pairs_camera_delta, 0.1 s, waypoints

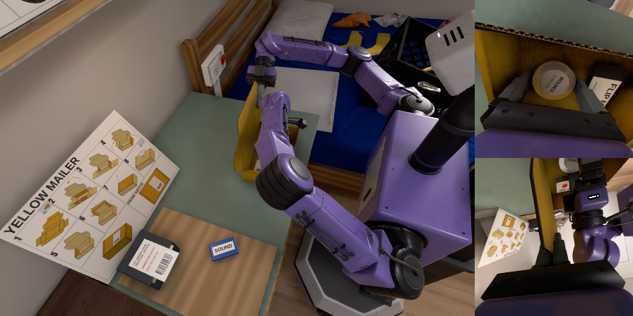R 61 -183 830, -22 97 -10, 95 19 -26, 7. L 139 -36 925, 10 59 80, -30 78 -55, 88. Base. Camera 751, -10 -59 -80

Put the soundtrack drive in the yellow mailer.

R: position x=+0 y=+0 z=+0 rotation rx=+0.1 ry=-0.1 rz=+0.2 grip=-7 | L: position x=-6 y=-36 z=-48 rotation rx=-0.1 ry=+0.1 rz=+0.6 | base forward=+0 left=+0 turn_left=+0.0
